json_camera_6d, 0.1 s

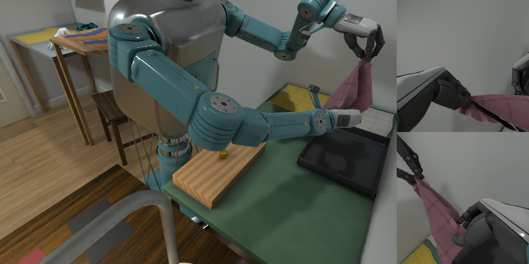R 449 -66 737, 35 -25 90, 93 19 -31, 26, tips 15 25 124, 21 67 125, 4 66 125. L 492 -219 676, 56 69 45, -53 -12 84, 0, tips 13 -37 125, 21 -49 125, 5 -49 125. Base. Camera 552, -1 -80 -60
{"right": {"position": [0.449, -0.066, 0.737], "rotation": [0.091, -0.950, -0.298, 0.931, 0.187, -0.313], "gripper": 0.026, "thumb": [0.015, 0.025, 0.124], "index": [0.021, 0.067, 0.125], "middle": [0.004, 0.066, 0.125]}, "left": {"position": [0.492, -0.219, 0.676], "rotation": [-0.636, 0.711, -0.300, -0.527, -0.117, 0.842], "gripper": 0.000, "thumb": [0.013, -0.037, 0.125], "index": [0.021, -0.049, 0.125], "middle": [0.005, -0.049, 0.125]}, "base": [0.000, 0.000, 0.000]}

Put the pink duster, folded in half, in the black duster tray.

{"right": {"position": [0.449, -0.066, 0.737], "rotation": [0.091, -0.950, -0.297, 0.931, 0.187, -0.313], "gripper": 0.019, "thumb": [0.015, 0.029, 0.124], "index": [0.021, 0.063, 0.125], "middle": [0.004, 0.061, 0.125]}, "left": {"position": [0.492, -0.219, 0.676], "rotation": [-0.636, 0.711, -0.300, -0.527, -0.117, 0.842], "gripper": 0.000, "thumb": [0.017, -0.061, 0.116], "index": [0.019, -0.033, 0.119], "middle": [0.005, -0.042, 0.122]}, "base": [0.000, 0.000, 0.000]}
